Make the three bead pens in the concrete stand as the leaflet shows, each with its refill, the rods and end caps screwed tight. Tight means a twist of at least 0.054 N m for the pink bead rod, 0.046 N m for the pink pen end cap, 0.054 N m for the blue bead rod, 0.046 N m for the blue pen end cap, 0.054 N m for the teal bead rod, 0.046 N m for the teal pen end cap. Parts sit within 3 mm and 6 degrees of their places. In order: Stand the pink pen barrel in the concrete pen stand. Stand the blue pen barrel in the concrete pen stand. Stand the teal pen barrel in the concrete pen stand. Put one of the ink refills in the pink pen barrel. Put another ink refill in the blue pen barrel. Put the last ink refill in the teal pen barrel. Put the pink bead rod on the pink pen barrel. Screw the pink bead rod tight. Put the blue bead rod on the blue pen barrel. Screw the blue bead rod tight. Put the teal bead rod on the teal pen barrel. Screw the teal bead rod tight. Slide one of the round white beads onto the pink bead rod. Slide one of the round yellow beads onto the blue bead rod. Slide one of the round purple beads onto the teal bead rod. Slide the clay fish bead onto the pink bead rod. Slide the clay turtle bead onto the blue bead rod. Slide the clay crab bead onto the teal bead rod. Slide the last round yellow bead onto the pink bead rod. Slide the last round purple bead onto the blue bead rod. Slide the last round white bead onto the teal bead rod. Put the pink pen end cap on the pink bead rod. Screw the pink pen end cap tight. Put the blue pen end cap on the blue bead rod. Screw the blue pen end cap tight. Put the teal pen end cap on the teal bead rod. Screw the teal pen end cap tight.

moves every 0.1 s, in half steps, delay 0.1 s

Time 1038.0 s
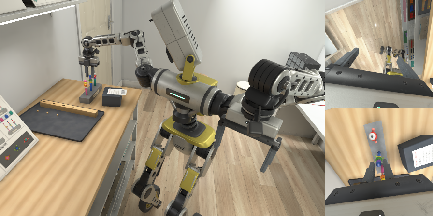C531 R400654577499600500600501494023e471586573 L557596355500600500419500558110e612562396

hold
R500500500500500498485
hold
hold
hold
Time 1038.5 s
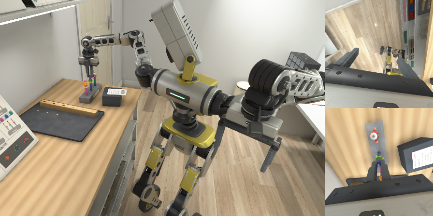C531 R400654577500600500600500494012e471586573 L557596355500600500419500558110e612562396

R500502500500508500500
R500506500500524500500
R500508500500546500500
R500508500500568500500e500494498
R502508508496568499500
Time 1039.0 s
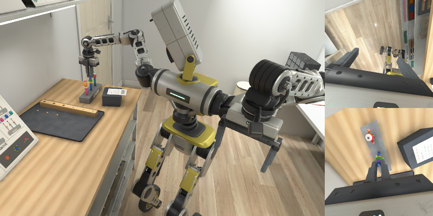C531 R400654577500600499591500458012e470585573 L557596355500600500419500558110e612561396

R503508520487552499500
R503508522485558499500
R501508514491584496500
R502508508498606492500
R502506508500614490500
